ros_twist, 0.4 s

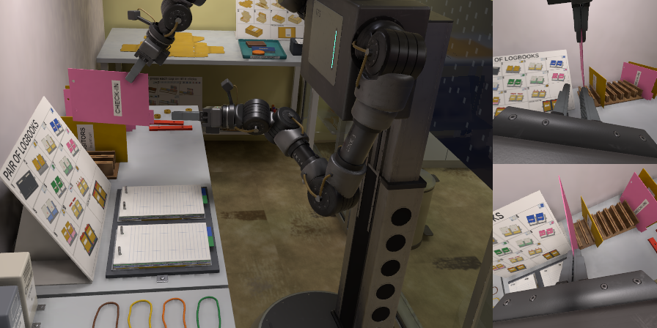R 613 -98 1158, 56 -15 -82, -26 -97 0, 1. L 500 -46 1066, 97 -23 -4, -23 -92 -31, 20. Base. Camera 613 1293 1616, -20 -87 -46, -98 20 5

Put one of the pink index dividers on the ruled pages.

right_twist: {linear: {x: 0.000, y: 0.000, z: 0.000}, angular: {x: 0.00, y: 0.00, z: 0.00}}
right_gripper: {position: 0.000}
left_twist: {linear: {x: 0.028, y: -0.035, z: 0.033}, angular: {x: -0.37, y: 0.05, z: -0.02}}
left_gripper: {position: 0.020}
cmd_vel: {linear: {x: 0.000, y: 0.000}, angular: {z: 0.000}}
